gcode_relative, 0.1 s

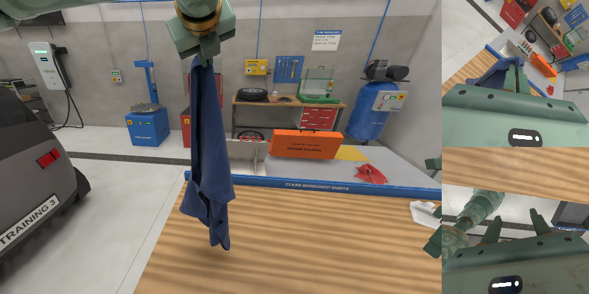R 355 -403 1313, -2 0 -100, 34 -94 -1, 59. L 553 87 1625, 84 9 -54, 32 -88 36, 4. Base. Head 6 29. Camera 106 9 1641, 87 9 -48, 10 -100 0

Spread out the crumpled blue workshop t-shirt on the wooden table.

T2 G91 G1 X-1.1 Y0.1 Z1.3 A-2.1 B1.8 C1.2 S2.3
